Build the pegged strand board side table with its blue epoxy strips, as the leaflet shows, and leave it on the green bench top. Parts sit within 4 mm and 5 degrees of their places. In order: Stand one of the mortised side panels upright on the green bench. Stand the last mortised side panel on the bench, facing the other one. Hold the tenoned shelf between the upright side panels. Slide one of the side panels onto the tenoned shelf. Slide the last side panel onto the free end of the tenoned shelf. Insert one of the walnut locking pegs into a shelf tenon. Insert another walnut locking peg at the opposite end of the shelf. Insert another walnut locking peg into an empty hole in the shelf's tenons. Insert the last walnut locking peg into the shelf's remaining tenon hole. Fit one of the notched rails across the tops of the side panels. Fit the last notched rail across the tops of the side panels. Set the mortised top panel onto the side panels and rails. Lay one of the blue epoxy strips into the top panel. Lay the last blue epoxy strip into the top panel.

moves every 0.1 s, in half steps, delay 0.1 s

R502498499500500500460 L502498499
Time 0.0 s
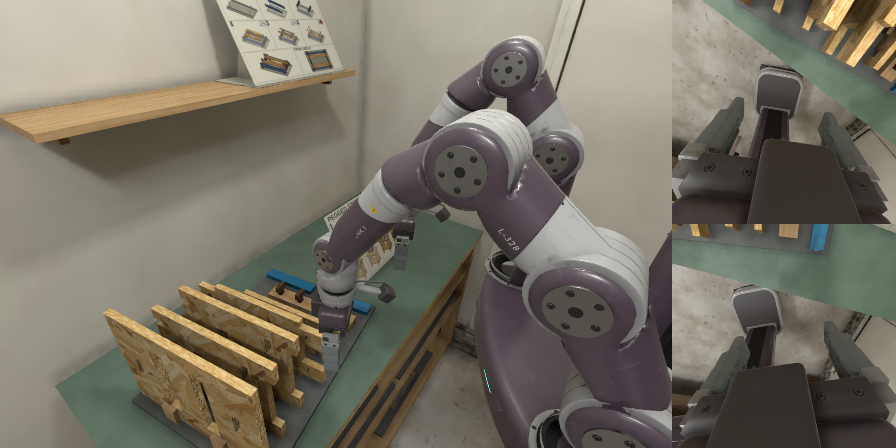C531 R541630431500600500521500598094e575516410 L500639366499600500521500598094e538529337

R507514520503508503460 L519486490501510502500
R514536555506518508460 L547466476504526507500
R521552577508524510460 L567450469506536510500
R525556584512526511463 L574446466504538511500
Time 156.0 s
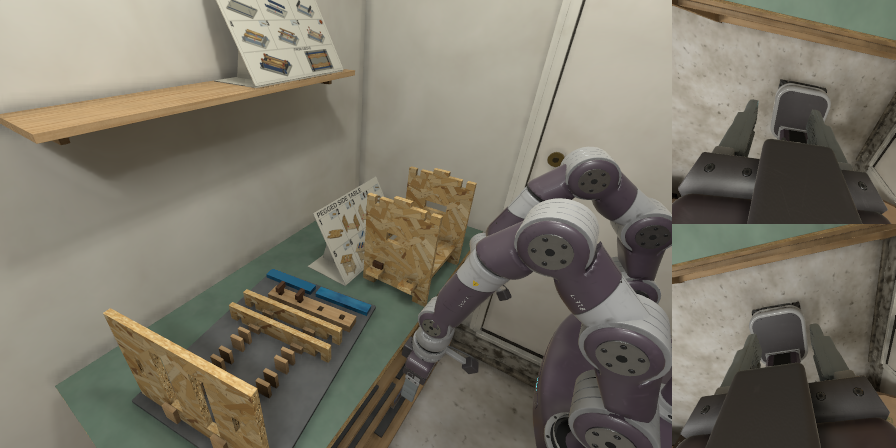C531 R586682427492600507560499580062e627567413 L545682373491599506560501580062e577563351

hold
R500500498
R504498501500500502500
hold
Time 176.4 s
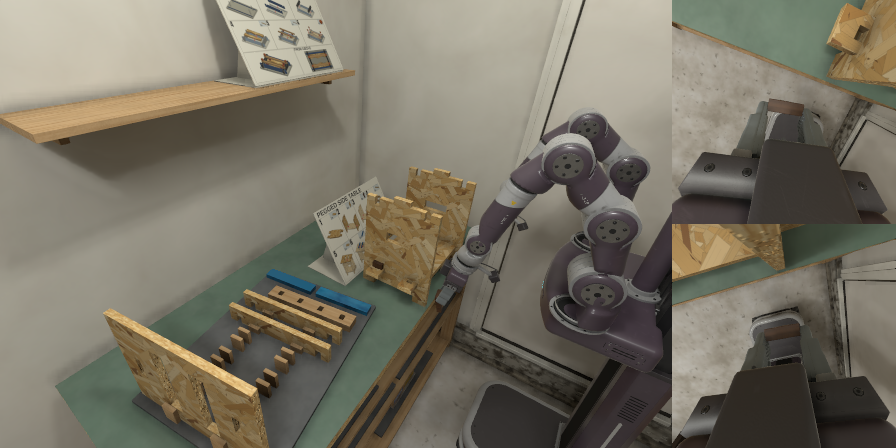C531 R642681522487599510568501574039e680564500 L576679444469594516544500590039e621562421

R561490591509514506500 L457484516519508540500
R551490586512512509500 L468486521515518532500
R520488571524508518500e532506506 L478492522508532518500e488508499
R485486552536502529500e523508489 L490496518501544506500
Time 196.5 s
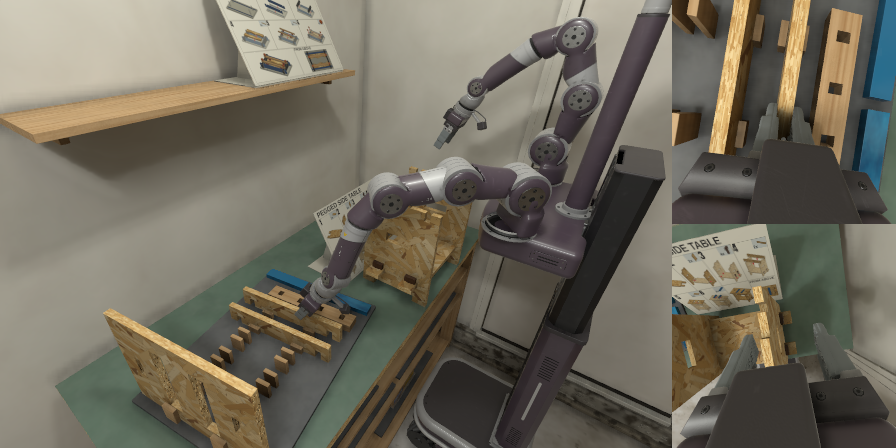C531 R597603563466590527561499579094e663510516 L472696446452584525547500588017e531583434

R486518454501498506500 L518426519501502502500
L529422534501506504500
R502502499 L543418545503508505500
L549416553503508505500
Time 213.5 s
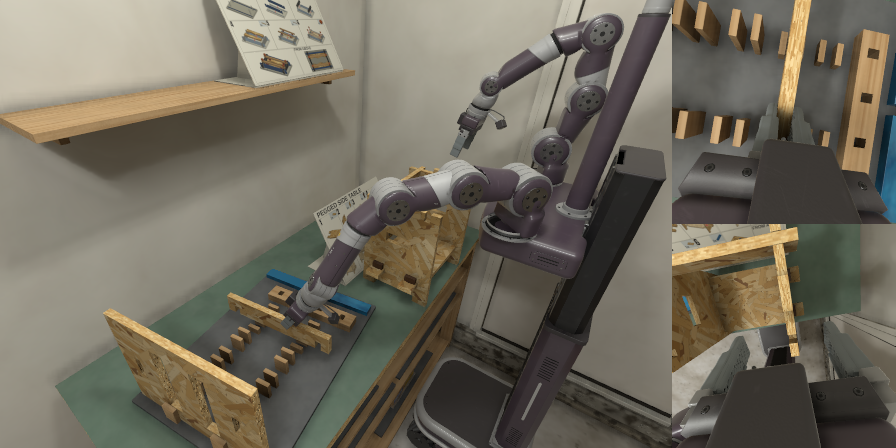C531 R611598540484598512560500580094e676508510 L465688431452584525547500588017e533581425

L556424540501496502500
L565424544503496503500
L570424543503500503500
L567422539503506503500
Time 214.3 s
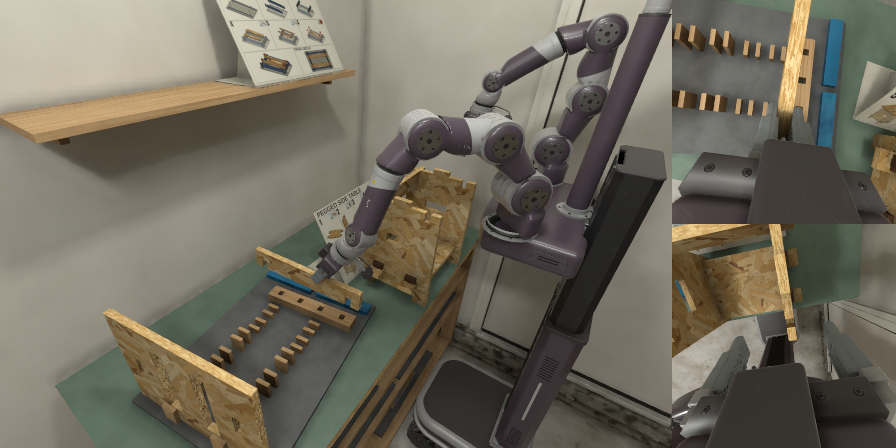C531 R612598539486599511560500580094e675508510 L489656445452581532556501583017e548545430

L539410499500552502500
L540408497500554500500
L540410497502554500500
L542410498502554500500
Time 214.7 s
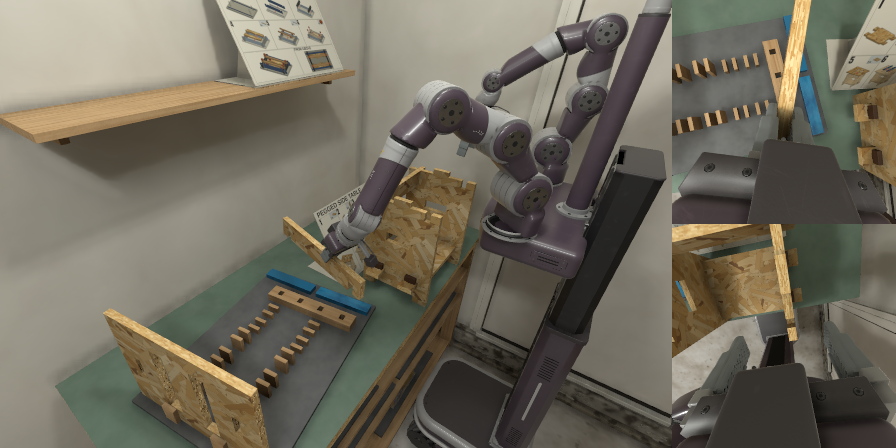C531 R612598539486599511560500580094e675508510 L497637445468581549584500554017e555532425

L542412498500554500500
L544412496500554500500
L544412496500554500500
L546414499500552500500
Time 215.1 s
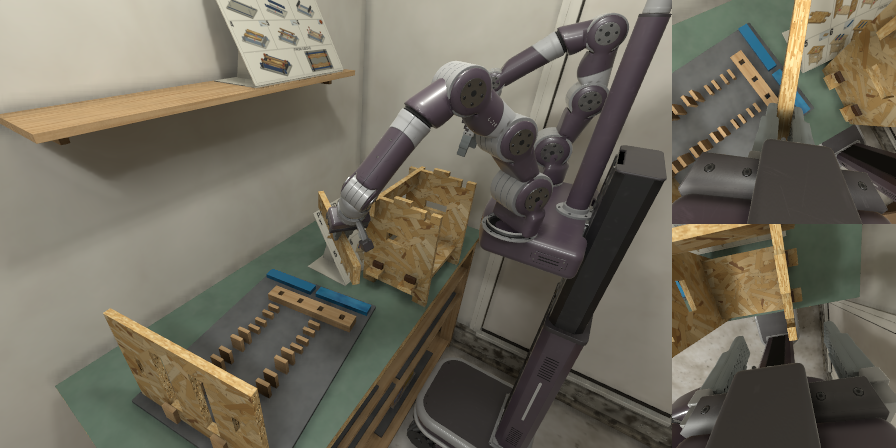C531 R612598539486598511560500580094e675508510 L506619444490581558599500517017e562525425

L553428511500548500500
L560444525500542502500
L570462543498536501500
L579478558498530501500
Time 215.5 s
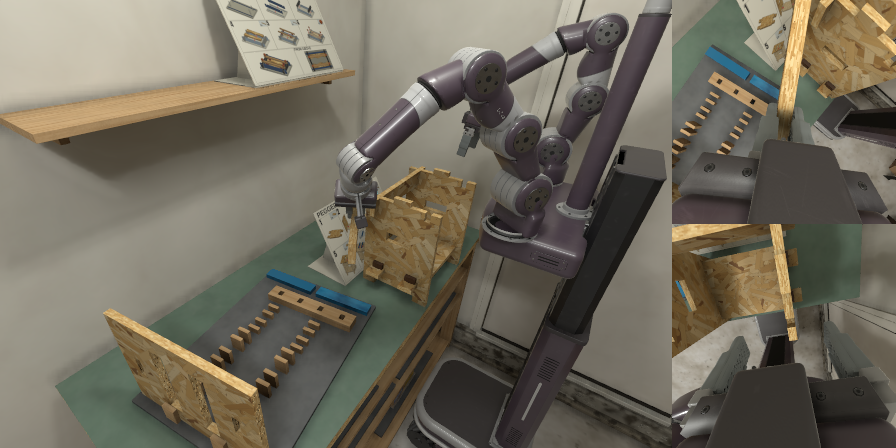C531 R612598539486598511560500580094e675508510 L517606447509582557599501484017e569519429

L585488568498526500500
L586494570498522500500
L588496572498522501500
L588498572498522501500
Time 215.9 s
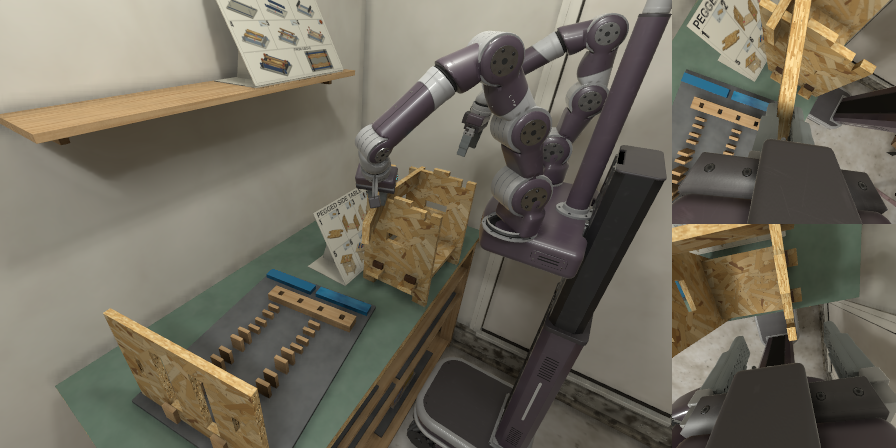C531 R612598539486598511560500580094e675508510 L532604459517583552595501468017e577514435

L586496572498522500500
L584496571498522500500
L586496572498522501500
L584498571500522502500
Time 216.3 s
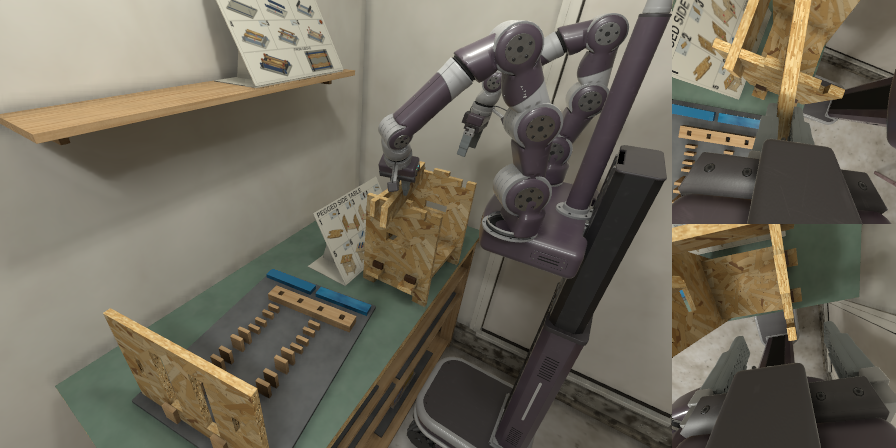C531 R612598539486598511560500580094e675508510 L552605477525586545587501451017e591510442

L582496571500520500500
L578496570500518498500
L570496570500512498500
L562496568500506498500
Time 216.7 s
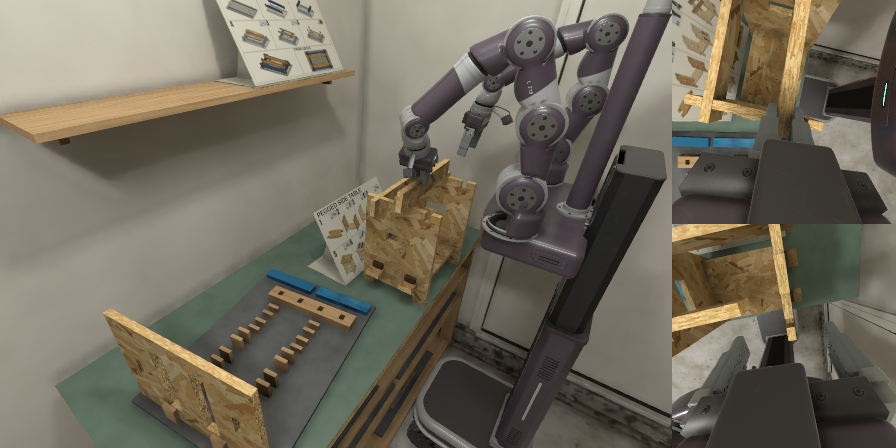C531 R612598539486598511560500580094e675508510 L568605492530587540580500440017e597509445

L556496567502504499500
L550496559
L530496536502500499500
L511496513
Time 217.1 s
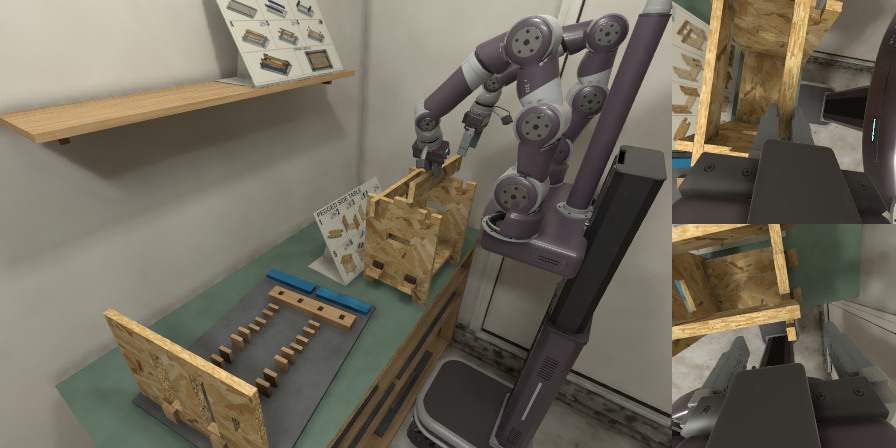C531 R612598539486598511560500580094e675508510 L578605504530587539578500438017e599509448

hold
hold
hold
hold
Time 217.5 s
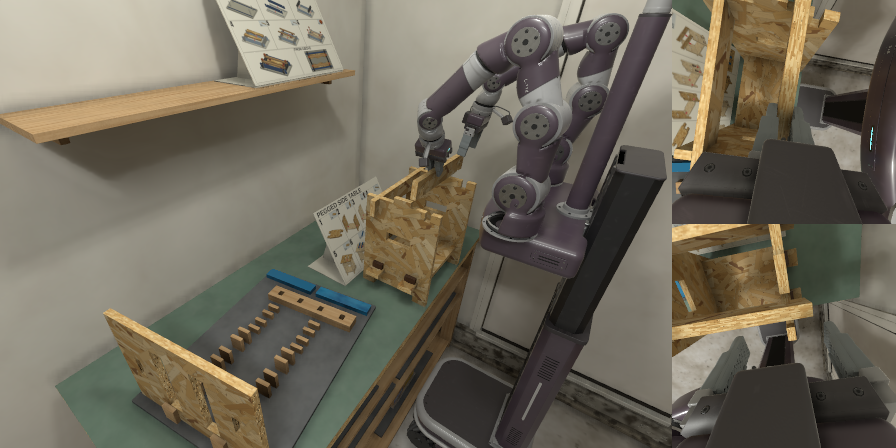C531 R612598539486598510560500580094e675508510 L579605506531587539579500438017e600509448

hold
R500500500
hold
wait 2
B496500500
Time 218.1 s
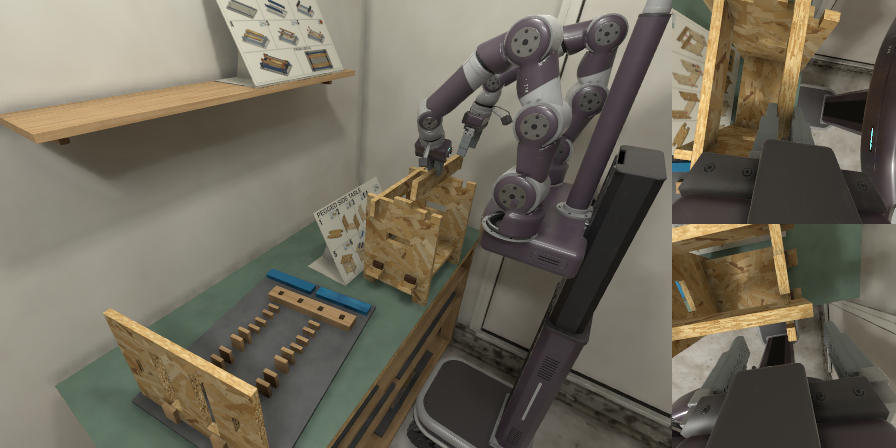C531 R612598539486598510560500580094e675508510 L579605506531587539579500438017e600509448

B484500501
L503496497 B472499503
L511494490 B468499504
B475499503
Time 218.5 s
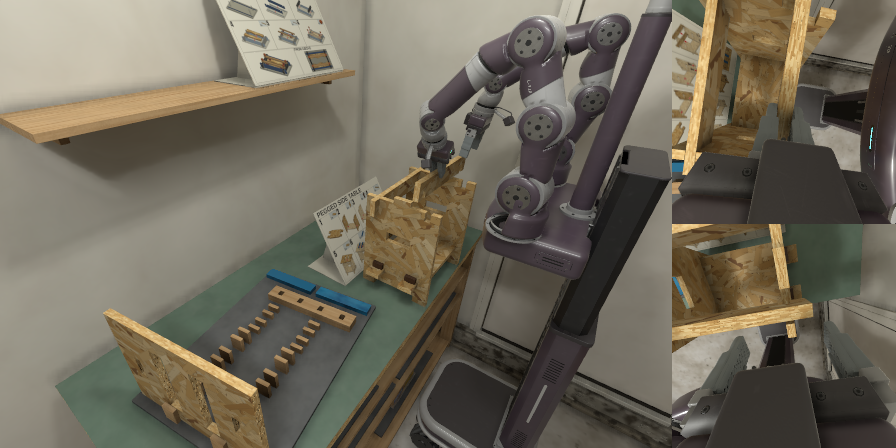C531 R617599535487599510560500580094e683508504 L584605501531587539579500438017e608509441

B488500501
L487502509500500498500
hold
hold
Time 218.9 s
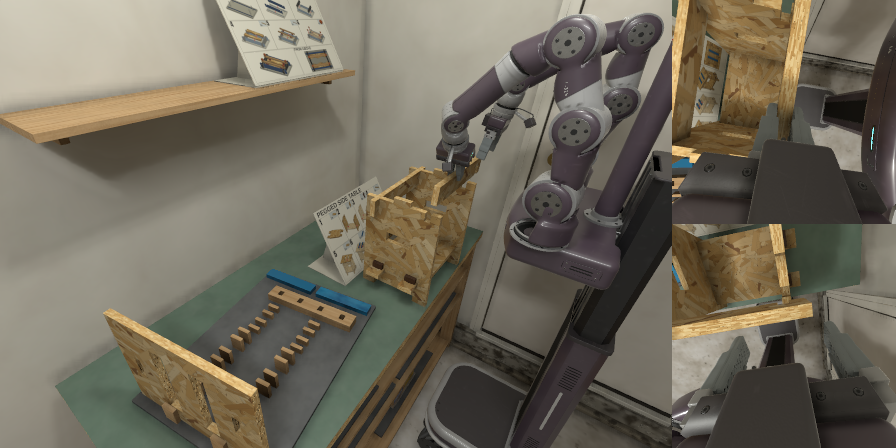C531 R624598530485598511559500580094e685508503 L591604496529587540579501439017e610509440

hold
hold
hold
hold
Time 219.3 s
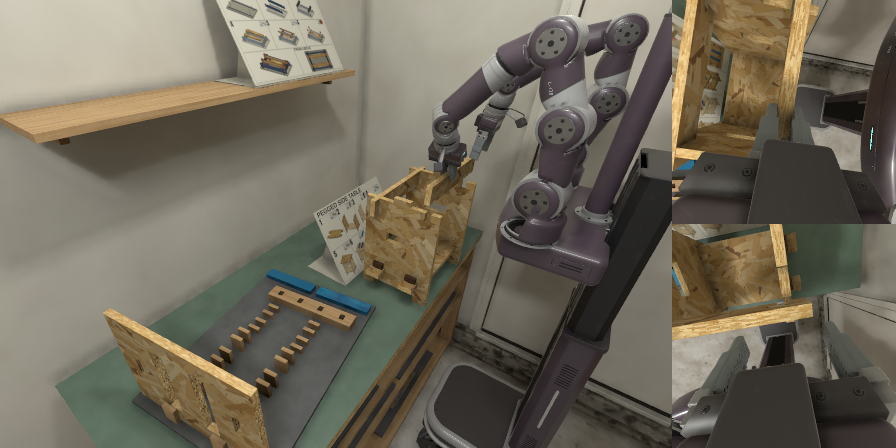C531 R622598532486598510559500580094e685508503 L589605498530587540579501439017e610509440

hold
hold
R497502505 L495514505
R501500504500502500500 L499524506500502498500
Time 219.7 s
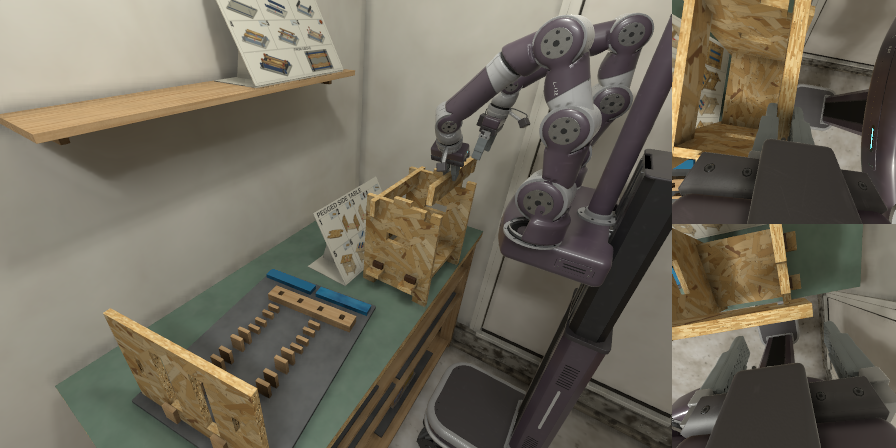C531 R621598532486599510559500580094e685508503 L589605498530587540579500439017e609509441

L501518504
R502500500
hold
hold
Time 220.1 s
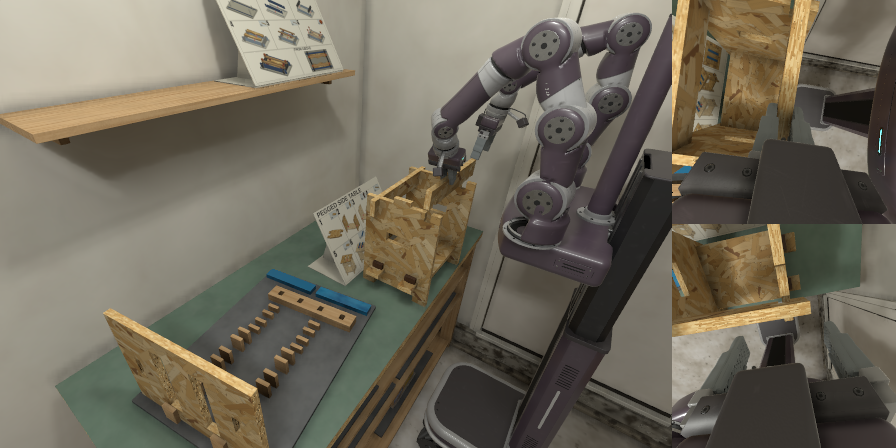C531 R621599533486599510560500580094e684508503 L588609499531586539579500438017e607510443

hold
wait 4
L504508501
L505518503501500502500
L506518501
